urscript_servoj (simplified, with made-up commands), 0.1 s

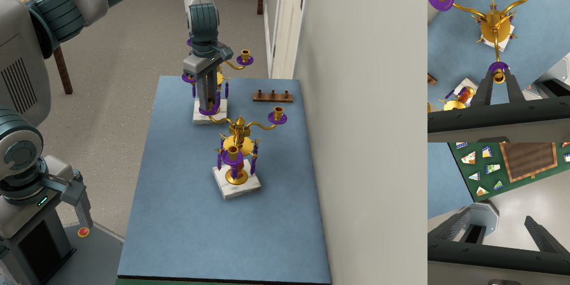R joints 110 47 -87 122 -69 97 -103, 478 -211 1180, 0 0 -100, 0 -100 0, 128. L joints 118 84 -121 136 87 -82 43, 397 418 1010, 7 -2 -100, -15 -99 1, 28. Torso joints 763. Base. Camera 893 -414 1821, -35 61 -71, 87 50 0
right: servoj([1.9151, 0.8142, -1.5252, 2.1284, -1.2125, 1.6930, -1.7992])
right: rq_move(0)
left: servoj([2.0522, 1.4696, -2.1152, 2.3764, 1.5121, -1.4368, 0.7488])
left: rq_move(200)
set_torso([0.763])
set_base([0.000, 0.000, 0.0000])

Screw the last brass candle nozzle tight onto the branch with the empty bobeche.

right: servoj([1.9142, 0.8144, -1.5257, 2.1292, -1.2135, 1.6922, -1.7986])
left: servoj([2.0650, 1.4641, -2.1320, 2.3739, 1.5145, -1.4365, 0.1117])
left: rq_move(219)
set_base([0.000, 0.000, 0.0006])
